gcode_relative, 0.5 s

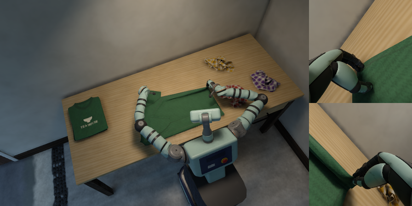R 609 -270 854, 38 0 -93, 93 0 38, 0, tips 12 31 105, 18 42 106, 4 41 106. L 784 220 814, 2 0 -100, -98 21 -2, 38, tips 12 -15 105, 18 -65 106, 3 -65 105. Base. Camera -255 395 2394, 50 -11 -86, -36 -93 -9

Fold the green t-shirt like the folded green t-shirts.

T2 G91 G1 X-2.0 Y0.7 Z-0.4 A0.0 B0.0 C0.0 S27.3
T2 M100 (thumb) 0.5 -5.6 -0.3
T2 M100 (index) 0.0 5.0 0.3
T2 M100 (middle) 0.0 5.8 0.4
